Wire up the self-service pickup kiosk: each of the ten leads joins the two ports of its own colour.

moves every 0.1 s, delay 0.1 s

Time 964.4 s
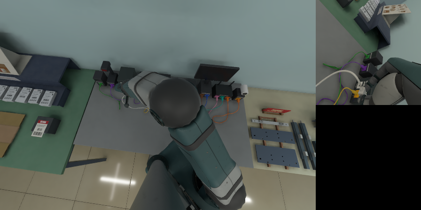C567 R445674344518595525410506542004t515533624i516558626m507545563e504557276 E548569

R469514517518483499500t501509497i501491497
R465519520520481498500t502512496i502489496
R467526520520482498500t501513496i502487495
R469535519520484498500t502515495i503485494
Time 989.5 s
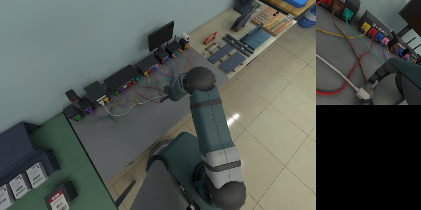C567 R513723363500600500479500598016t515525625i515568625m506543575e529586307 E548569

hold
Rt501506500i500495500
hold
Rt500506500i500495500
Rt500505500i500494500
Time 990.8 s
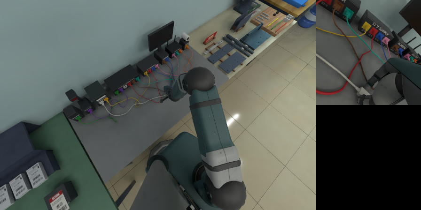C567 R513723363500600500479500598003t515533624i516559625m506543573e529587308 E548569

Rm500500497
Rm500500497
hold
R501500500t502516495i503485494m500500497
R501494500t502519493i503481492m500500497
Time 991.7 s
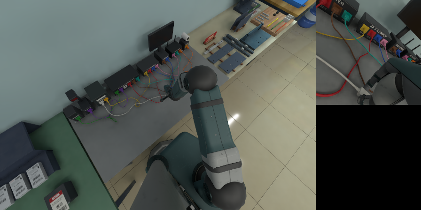C567 R513720363500600500479500598003t515533624i516558625m507544565e529583306 E548569

R500481498502495497500
R500489498
R500495499501498499500
R500492498502496498500
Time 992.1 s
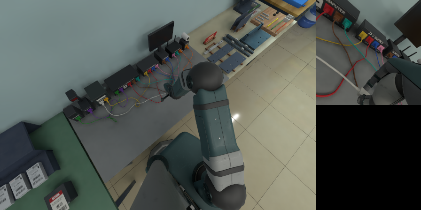C567 R513711362503600503473498596003t515533624i516558625m507545563e530576304 E548569

R500486496503493495500
R500483494504491494500
R500485494504492495500
R500491497503495497500
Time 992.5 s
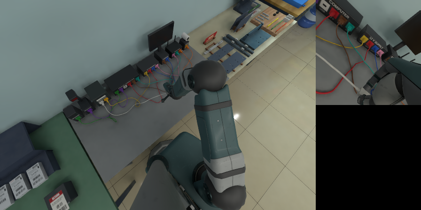C567 R513706361508599507465496594003t515533624i516558625m507545563e529572301 E548569

R500495499
R500491498502495497500
R501484495504492494500
R501481493505491493500
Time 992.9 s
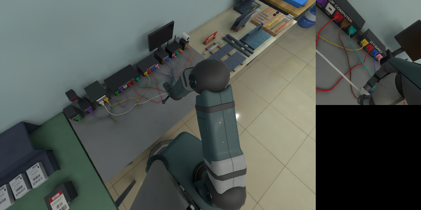C567 R514703360512599511459495591003t515533624i516558625m507545563e529569299 E548569

R501483494505491494500
R500486496504493495500
R500489497503495496500
R500494498501497498500
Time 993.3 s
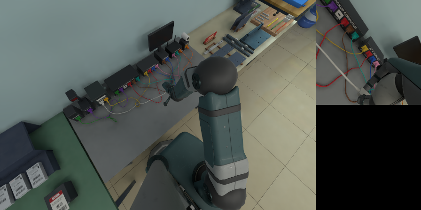C567 R514696358519596520448493585003t515533624i516558625m507545563e530563296 E548569

hold
R500500500
R500500500500500500500
hold
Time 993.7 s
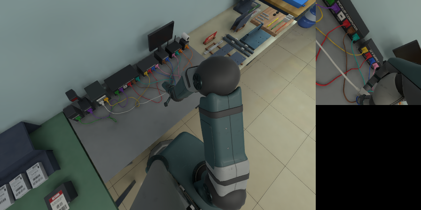C567 R514694357520596521445493583003t515533624i516558625m507545563e530562295 E548569

B505500504
B515500512
B527500521
B537501529
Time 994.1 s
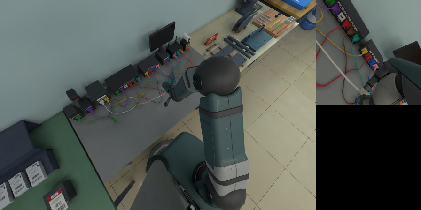C567 R514694358520595522445493583003t515533624i516558625m507545563e530562295 E548569

Rt503520493m500500499 B546501537
R499500500 B554502544
B561503548
B567503554
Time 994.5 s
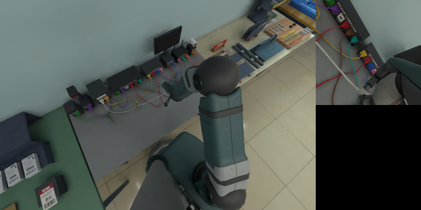C567 R514694358520596522445493583003t515533624i516558625m507545563e529562293 E548569

B570503555
R500500500 B571504557
B571504558
B570504555
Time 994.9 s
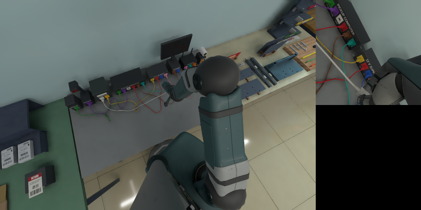C567 R514694357520596521445493583003t516533624i516558625m507545563e528562293 E548569

B566503551
B561503548
B553502542
B545502536
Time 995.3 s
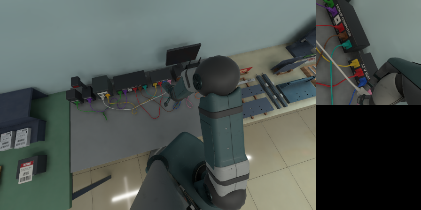C567 R514694357520596521445493583003t516533624i516558625m507545563e528562293 E548569

B536501528
B526501520
R500499499 B514501511
R501499499
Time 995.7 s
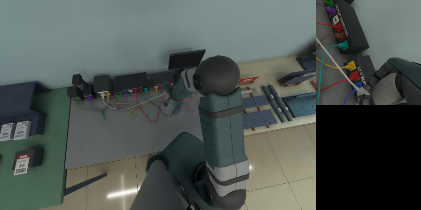C567 R513694357520596521445493583003t516533624i516558625m507545563e529562294 E548569

R500499499
hold
hold
hold
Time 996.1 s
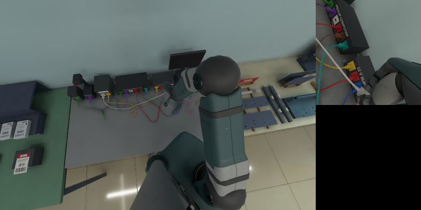C567 R514694357520596521445493583003t516533624i516558625m507545563e530562295 E548569

hold
hold
B502500505
B506500514
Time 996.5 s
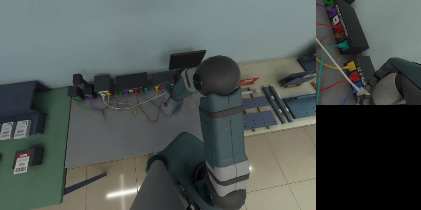C567 R514694357520596521445493583003t516533624i516558625m507545563e530562295 E548569

B511500527
R500500500 B516501539
R499500500 B521501549
B524501557
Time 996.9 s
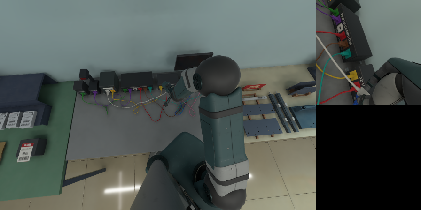C567 R514694357520596521445493583003t516533624i516558625m507545563e530562294 E548569

B527501564
B530502572
R499500500 B532502577
B533502581
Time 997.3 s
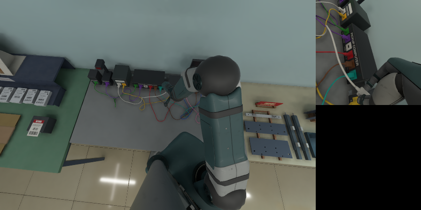C567 R514694357520596521445493583003t516533624i516558625m507545563e531562294 E548569

B533502581
B533502582
B532502580
B530502574
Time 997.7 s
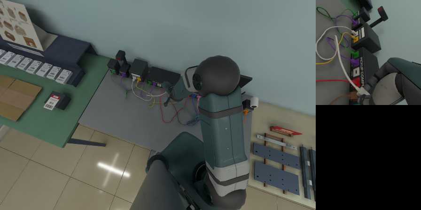C567 R514694357520596521445493583003t516533624i516558625m507545563e530562294 E548569

B527502568
B524502560
B520501550
B516501539
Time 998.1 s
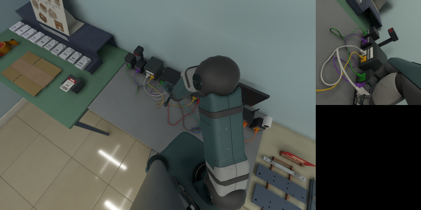C567 R514694357520596521445493583003t516533624i516558625m507545563e530562294 E548569

R501500500 B511501529
B506501518
hold
R501499499
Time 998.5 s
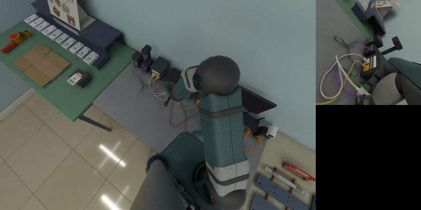C567 R514694357520596521445493583003t516533624i516558625m507545563e530562295 E548569

hold
hold
hold
R494503493501496498500t502519493i503483493 B500500500
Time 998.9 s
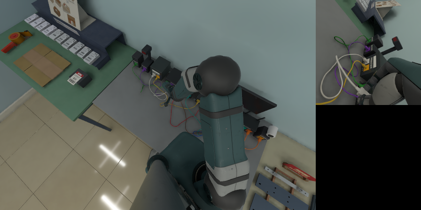C567 R514694357520596521445493583003t516533624i516558625m507545563e530562295 E548569

R488507487502493497500t502518494i503484494
R484509481503490496500t502517495i503485495
R481509478504488495500t502516495
R478508475505486494500t502515495i502486495
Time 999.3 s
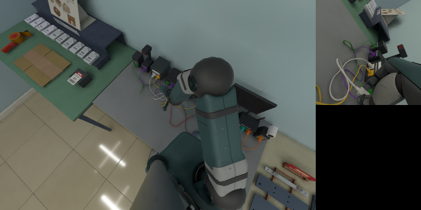C567 R509697352522594527437493577003t516534624i517559626m507545563e527563295 E548569

R476508473505485494500
R478505476504486495500t502514496
R484502482503490496500
R490501489502494498500i502486495
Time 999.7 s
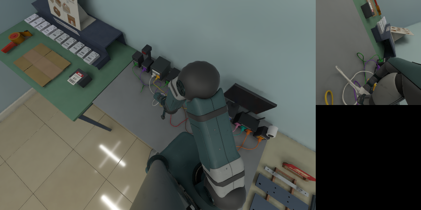C567 R501699343524590537422494563003t516534624i516559626m507545562e520565294 E548569

R492501492502495498500
R486504485503491497500
R479508476505486495500
R477514472506484494500
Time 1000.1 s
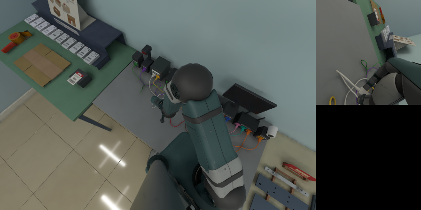C567 R496700338523587543416495554004t516533625i516559626m507545562e516566293 E548569

R480517476505486495500
R488513486503492497500
R493507493501496499500
R493510492502496499500
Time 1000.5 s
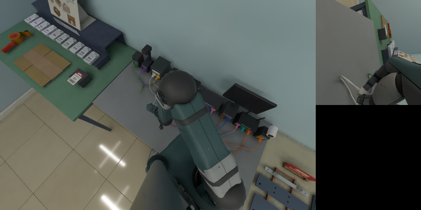C567 R490706330521583552408498539004t516533625i516559626m507545562e508572292 E548569

R489518490503493498500
R490523493503494497500
R494521499502496498500
R498513500
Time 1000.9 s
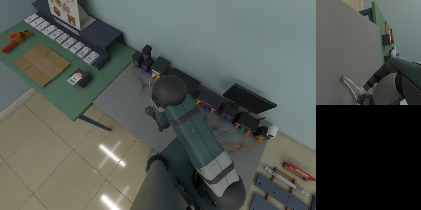C567 R486713328519580557405500532004t516533625i516559626m507545562e504579294 E548569

R499506501
R501507505501500500500
R503512510502501500500
R504514512503500499500
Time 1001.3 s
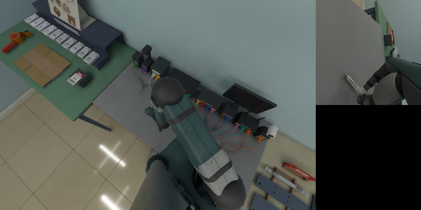C567 R486716330519579558405500531004t516533625i516559626m507545562e503583295 E548569

R503512510504499499500
R502507505503499499500
R502503502
R502504505503499499500
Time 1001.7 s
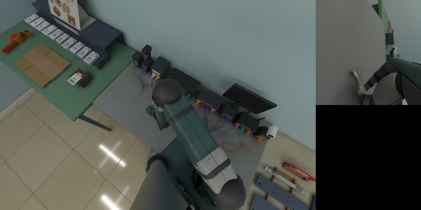C567 R487721333520577561405500531004t516533625i516559626m507545562e503589298 E548569

R503508509505498499500
R503508510505499498500
R503505509504499499500
R503503507503500499500
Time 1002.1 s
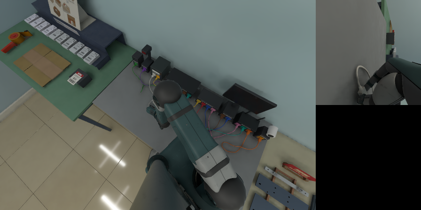C567 R488723336520573566404500529004t516533625i516559626m507545562e504593299 E548569

R502502506502500499500
hold
R501501501501500500500
hold
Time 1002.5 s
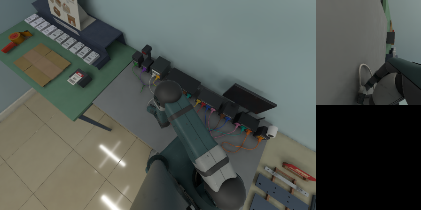C567 R488723338520571567404500529004t516533625i516559626m507545562e504595300 E548569

hold
R500494500t502516494i502484494
R501487500t503519493i503481492
R502480502t502520493
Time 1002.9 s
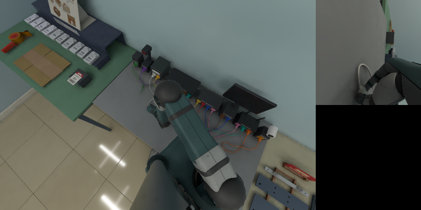C567 R489722338520571568404500529003t516534624i516559626m507545562e505595300 E548569

R504476503500501500500
R510472508499503500500
R515472511499505500500
R512482508
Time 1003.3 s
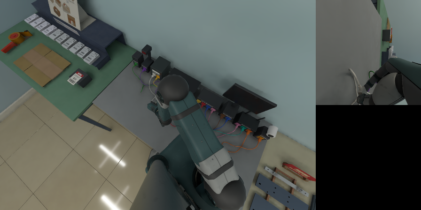C567 R491712340522571567405500532003t517534624i516559625m507545562e507585299 E548569

R507491505500502500500
R511491508499503500500
R519485514499506500500
R526485519499508501500
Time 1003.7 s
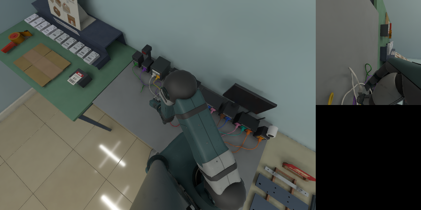C567 R496707344526572565407500536003t516534624i516559625m507545562e512579298 E548569

R527490520499508501500
R519495514499506500500
R511499507
R514501510499504500500
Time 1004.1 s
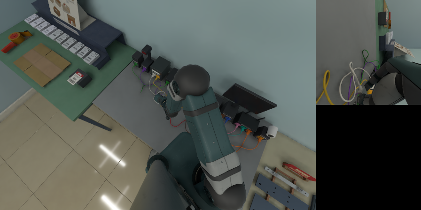C567 R504703350531573561411500545003t516534624i516559625m507545562e518574299 E548569

R523504517499507500500
R527507521499508501500
R525509518499507500500
R516506511499504500500
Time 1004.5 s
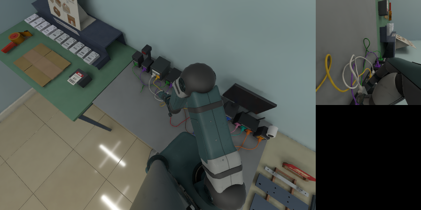C567 R513705356535574557415500552003t516534624i516559625m507545562e523576301 E548569

R508503505500502500500
R511507509500503500500
R518513515499505500500
R520517519499506500500
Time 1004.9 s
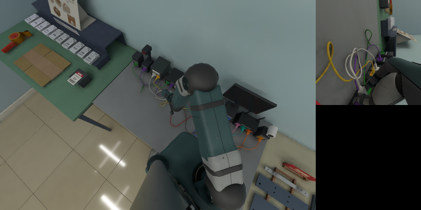C567 R519708360538574555417501556003t516534624i516559625m507545562e527578304 E548569

R517515519500505500500
R513513516500504500500
R510509513
R505505508
